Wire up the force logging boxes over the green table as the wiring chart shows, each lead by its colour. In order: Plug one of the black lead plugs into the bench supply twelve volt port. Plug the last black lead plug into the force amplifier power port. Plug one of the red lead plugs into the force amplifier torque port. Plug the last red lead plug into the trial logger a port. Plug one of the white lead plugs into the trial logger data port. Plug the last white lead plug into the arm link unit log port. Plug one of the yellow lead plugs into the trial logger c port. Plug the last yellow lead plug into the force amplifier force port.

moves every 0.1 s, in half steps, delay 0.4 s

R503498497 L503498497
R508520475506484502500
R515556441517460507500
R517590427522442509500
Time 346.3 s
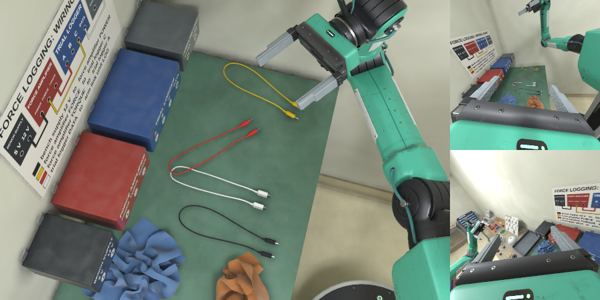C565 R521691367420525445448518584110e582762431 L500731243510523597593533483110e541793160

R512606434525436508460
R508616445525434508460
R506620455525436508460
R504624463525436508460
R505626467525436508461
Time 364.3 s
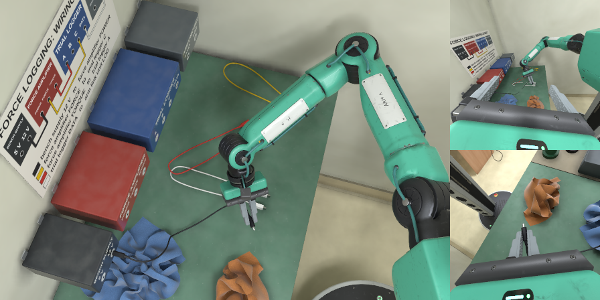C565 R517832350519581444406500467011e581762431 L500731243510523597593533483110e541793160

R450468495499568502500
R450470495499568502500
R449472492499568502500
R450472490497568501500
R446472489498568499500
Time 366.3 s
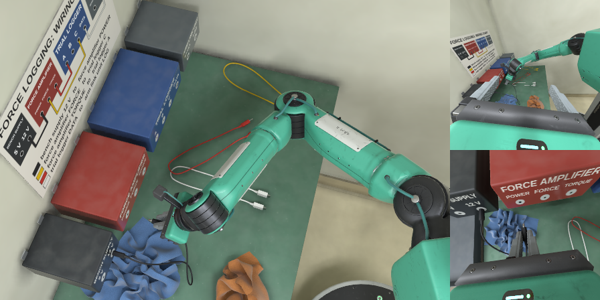C565 R456810343444581516528500596011e544788407 L500732242510523597593533483110e541793160

hold
R503498499
hold
hold
hold
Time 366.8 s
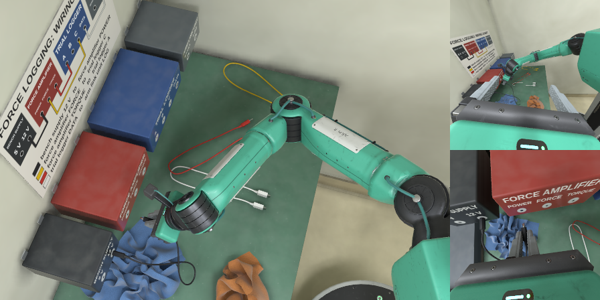C565 R453809344443581517528500596011e541788404 L500731243510523597593533483110e541793160

hold
R490498504
R475500507
R468500509500498500500
R470498509
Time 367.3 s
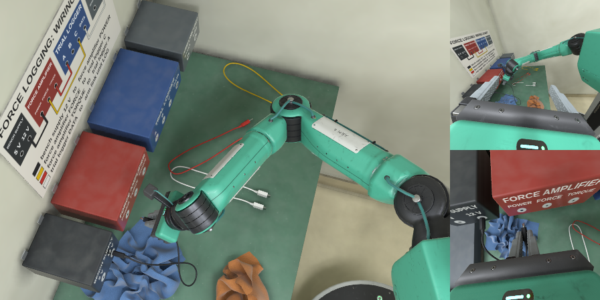C565 R453809344443581517528500596011e541788404 L500731243510523597593533483110e541793160

R477496508
R485496505
R490498504500500500500
R490496503
R493496501
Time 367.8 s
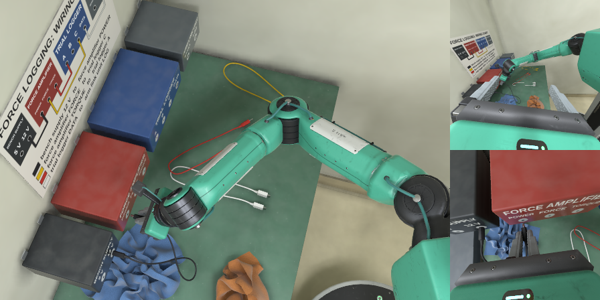C565 R446810346444581516527500596011e540788403 L500732243510523597593533483110e541793160

hold
hold
R488498504
R482498506
R483498504
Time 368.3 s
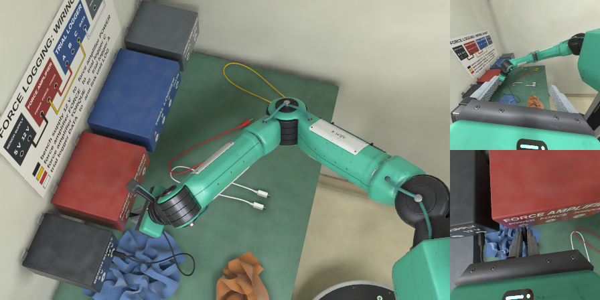C565 R444810347444582516527500596010e538787402 L500731243510523597593533483110e541793160

hold
hold
R499498502
R505498498
R507498499
hold
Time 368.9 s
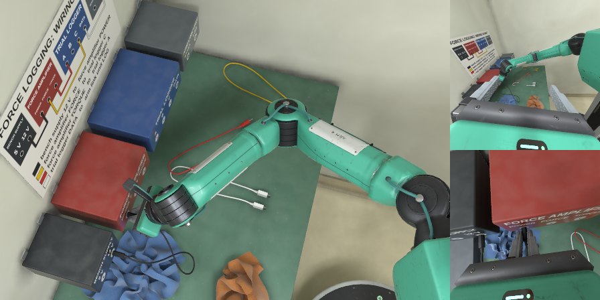C565 R443810347445582516528500596010e538787401 L501731243510523597593533483110e541793160

hold
hold
R505498498500500500515
R505498498500500500514
hold
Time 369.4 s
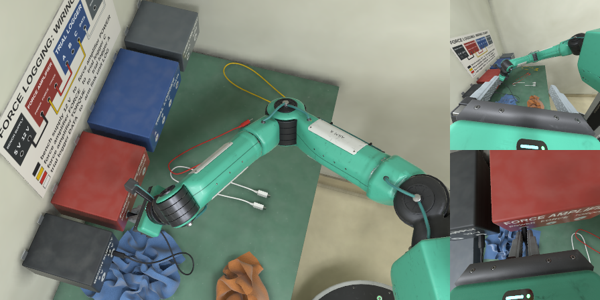C565 R443810347443581516527500596010e538787402 L500732243510523597593533483110e541793160

hold
R507494499500502500500
R529476497500506500500
R556458501500516500500
R580468522502536501500
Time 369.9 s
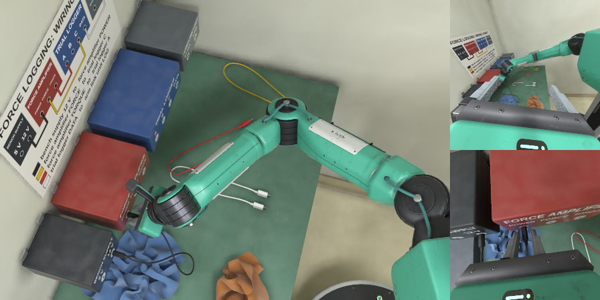C565 R443810347443581516527500596024e538788402 L500731243510523597593533483110e541793160

R594490545501558503500e517484522
R594510567499568502500e521464532
R587516583502570501500e526448543
R579522591502570501500e528446542
R576526594502572501500e530448538
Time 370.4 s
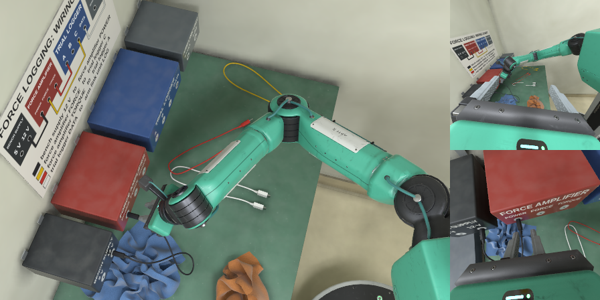C565 R453804348446581524540500592024e540786404 L500731243510523597593533483110e541793160

R573530597500572500500e531450534
R570532598501570498500e533462531
R569534600503570499500e535482525
R566536596503570499500e535494521
R565540596503570499500e538494522
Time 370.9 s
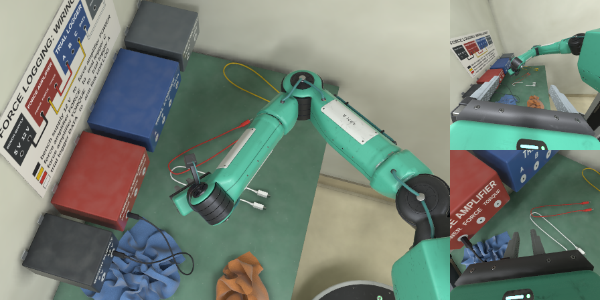C565 R475809369468579552586501552024e548774415 L500731243510523597593533483110e541793160

R563544595502570501500e537494520
R562548592501570498500e533498516
R559554587501568498500e530502512
R556562584503568499500e524502510
R552572578503568499500
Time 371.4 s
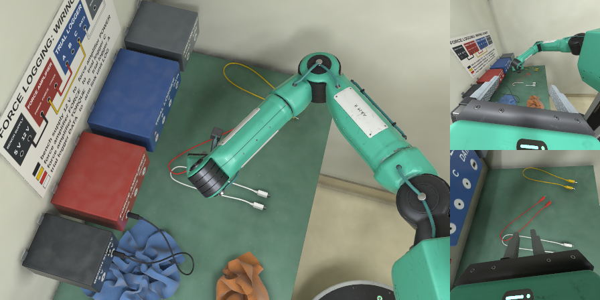C565 R492819395505578562600500491024e559768422 L500731243510523597593533483110e541793160

R547584565501568498500
R539586548500564500500
R524558525500540500500
hold
R502498496501502503500
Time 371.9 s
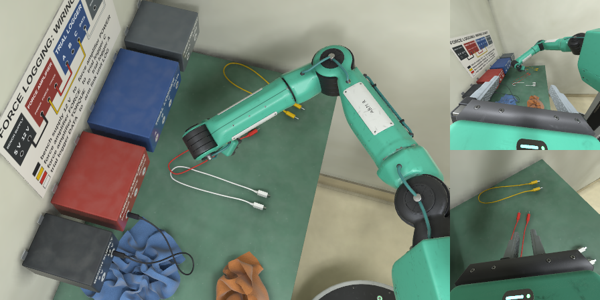C565 R507835418542577548575500434024e567768426 L500732243510523597593533483110e541793160

R501494498
hold
hold
hold
R519516508500496500500
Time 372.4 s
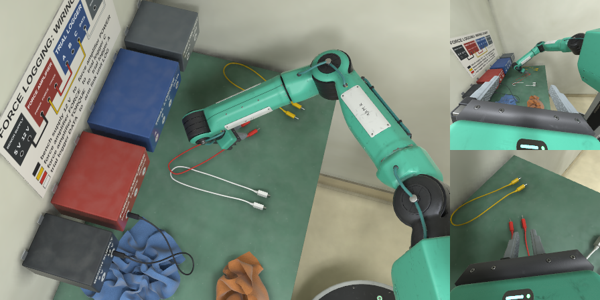C565 R512848425555577533551500414024e567771425 L500731243510523597593533483110e541793160

R535534519500494500500
R543542526500494500500
R540540525500494500500
R528538516500494500500
R517534507
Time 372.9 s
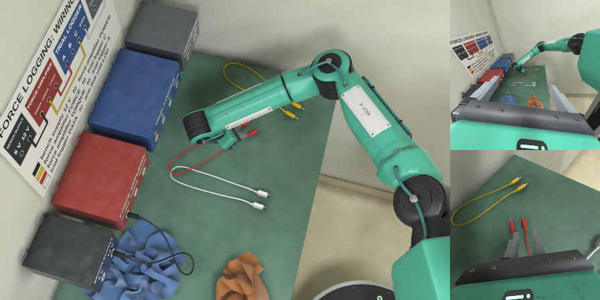C565 R513849426555577533552500414024e568771426 L500732243510523597593533483110e541793160

R508520501
hold
hold
hold
R503500499
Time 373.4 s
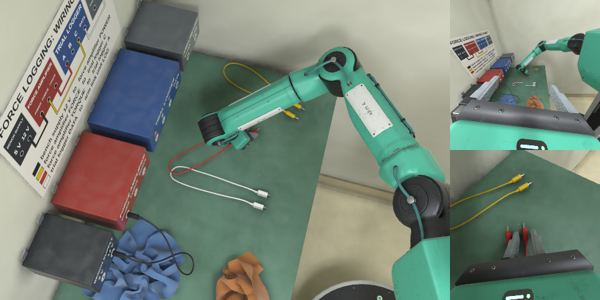C565 R521860431553577536556500417024e571771427 L500731243510523597593533483110e541793160

R501504498500500500475
R501504498
hold
hold
hold
hold
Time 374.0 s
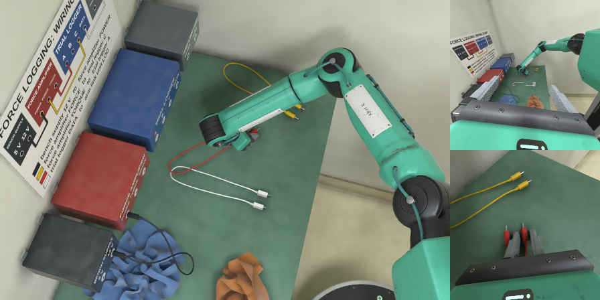C565 R521861431553577536556500417012e571772427 L500731243510523597593533483110e541793160

R500462494500492500500
R498426488500482500500
R494404474502462501500
R486406455500444500500
R472414441500434500500
R464426435500432500500
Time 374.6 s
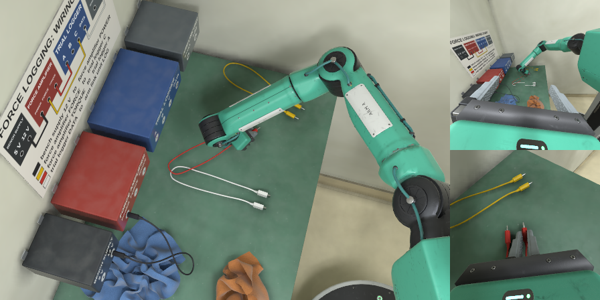C565 R521857431552576538559500419010e572771427 L500732243510523597593533483110e541793160

R460438429503432499500
R456444428502432501500
R454448427500432500500
R452452428500434500500
R451458430502434501500
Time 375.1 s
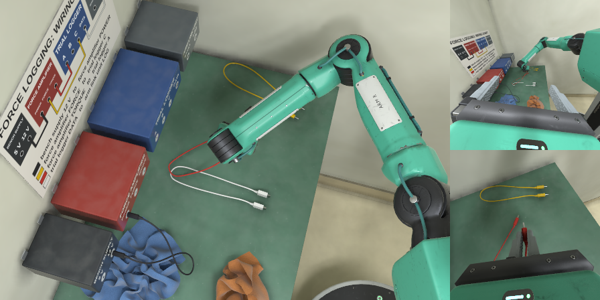C565 R514835418525577559592500460010e577763430 L500732243510523597593533483110e541793160

R448460431502432501500
R447462433500432500500
R446464437500432500500
R443466440500432500500e494488500
R440468441499432502500
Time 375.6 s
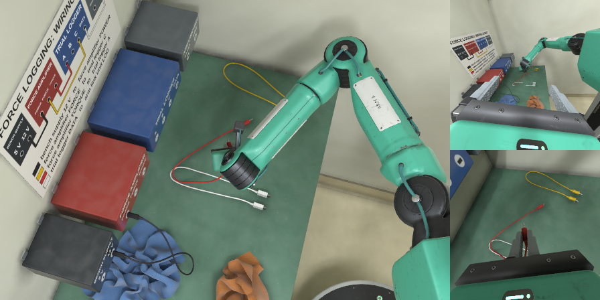C565 R501823399487576563598500520010e574763429 L500731243510523597593533483110e541793160

R437470444499434502500
R433472447500434500500
R428474453500436500500
R425476461499442502500
R426480470499462502500
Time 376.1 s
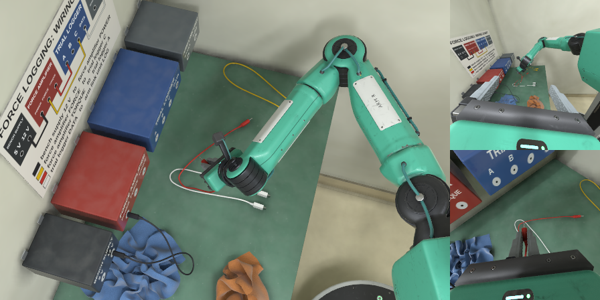C565 R486815383453577544568500573010e572762429 L500731243510523597593533483110e541793160

R432486476
R458494487
R485496494
R503496499499500502500
hold
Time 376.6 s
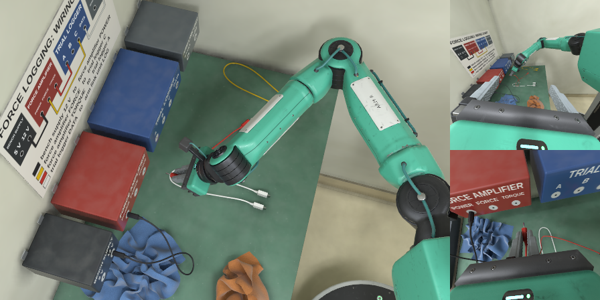C565 R466810373438577518528500596010e569762427 L500731243510523597593533483110e541793160

hold
R501498498
hold
R496498500
R484498507
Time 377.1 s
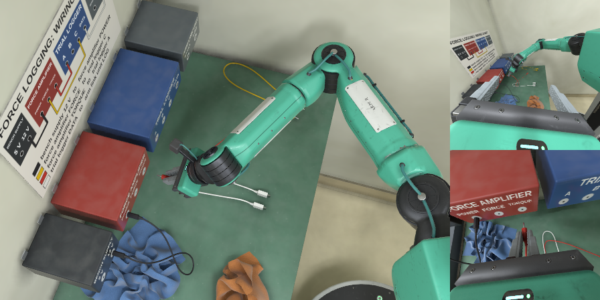C565 R463809372438576518528500596010e565764426 L500731243510523597593533483110e541793160

R472498510
R468498510
R471498508
R481498505
R488498504
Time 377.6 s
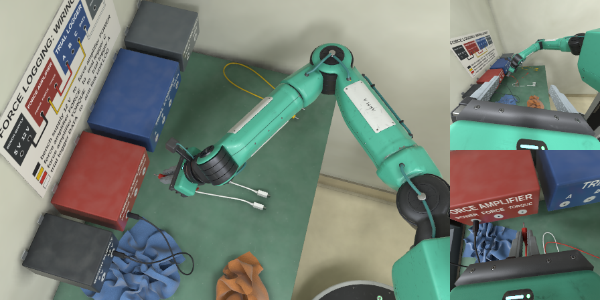C565 R460810373438576518528500596010e564765425 L500731243510523597593533483110e541793160

R490496503
R488498504
hold
hold
hold
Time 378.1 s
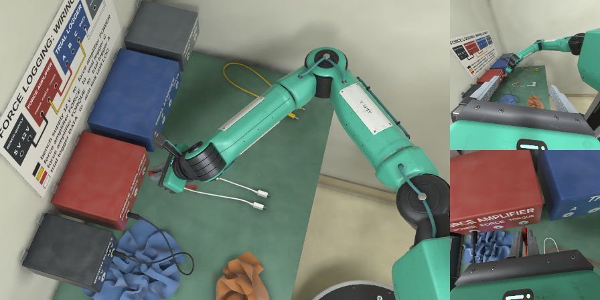C565 R454810375438576518528500596010e561766424 L500731243510523597593533483110e541793160

R488498502
R478498506
R479498504
R486498503
R488498504501500503500
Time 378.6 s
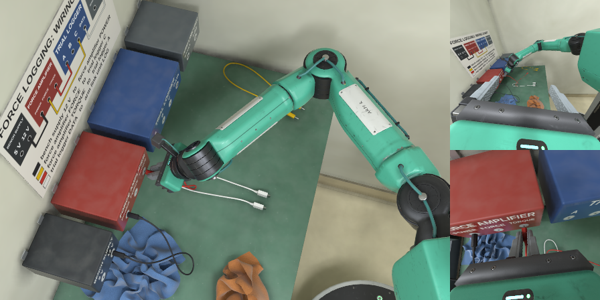C565 R452810375438576518528500596010e560766423 L500731243510523597593533483110e541793160

hold
hold
R497498501
R504498500
R505498498
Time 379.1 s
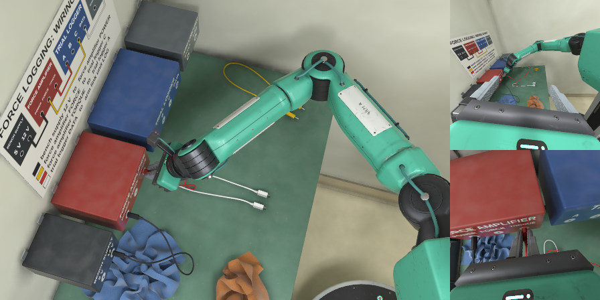C565 R451809376440578518528500596010e558767422 L501731243510523597593533483110e541793160

hold
hold
hold
R503498497500500500514
hold
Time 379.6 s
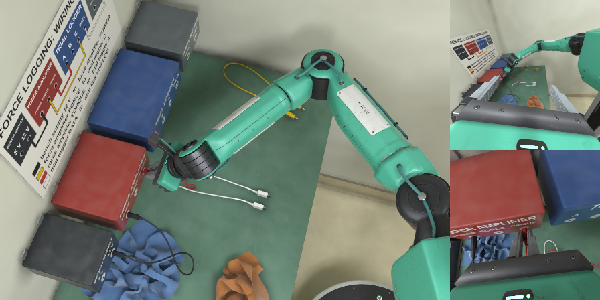C565 R451809376439577518528500596010e559767423 L500732243510523597593533483110e541793160

hold
hold
R507494499
R530476495500506500500e505488504
R558460496500516500500e515480511
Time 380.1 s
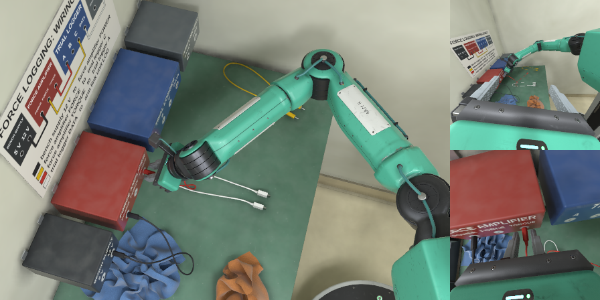C565 R451810376439577518528500596024e559767423 L500731243510523597593533483110e541793160

R580468511499536502500e518484509
R592494533499556502500e517494507
R590514554500568500500e515500506
R582524568500570500500e515500506
R575530576500572500500
R571534581501572498500
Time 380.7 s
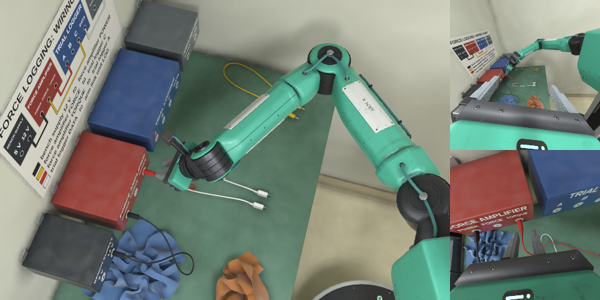C565 R461804376441577526540500592024e563763425 L500731243510523597593533483110e541793160

R567538584501572498500
R565542585502570501500
R561546583502570501500
R557550582501570498500
R554556578501570498500
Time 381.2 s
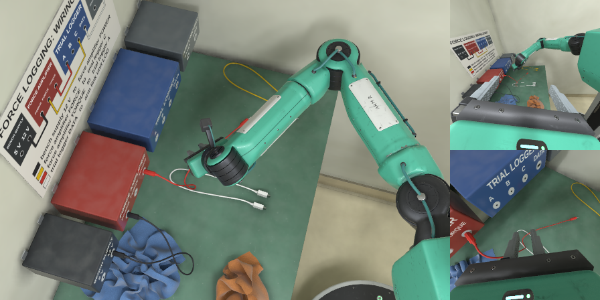C565 R482811394466576555586501552024e568763427 L500732243510523597593533483110e541793160

R549562574500570500500
R547568569500570500500
R543576563500568500500
R537586552500568500500
R530586538500564500500e473536482
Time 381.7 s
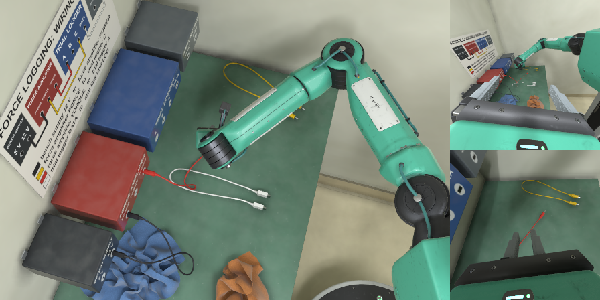C565 R497824416506576565600500491024e571764428 L500731243510523597593533483110e541793160

R518554520500540500500e477524486
R508516506
hold
hold
R503498499500500500500
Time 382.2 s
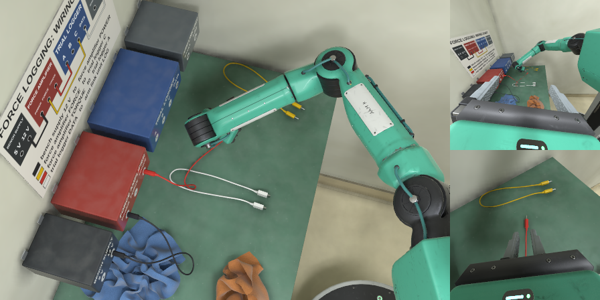C565 R507845431543576549575500434024e568771426 L500731243510523597593533483110e541793160

hold
R508510507
R521528522
R535542531
R536544534500502500500
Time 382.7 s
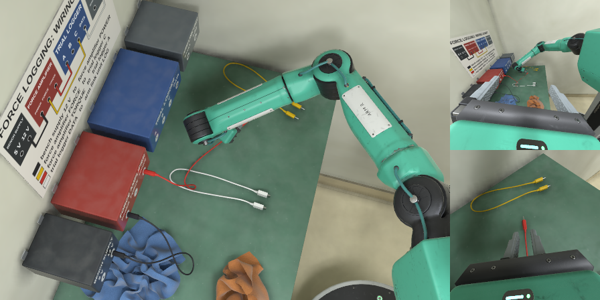C565 R508847432546576547571500429024e567771425 L500731243510523597593533483110e541793160

R528544527
R514540512
R506528500
R503512497
hold
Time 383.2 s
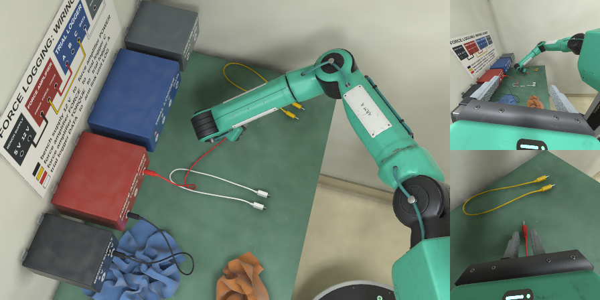C565 R513856438547575546570500429024e570772426 L500731243510523597593533483110e541793160

hold
hold
hold
R503502499499500502475
hold
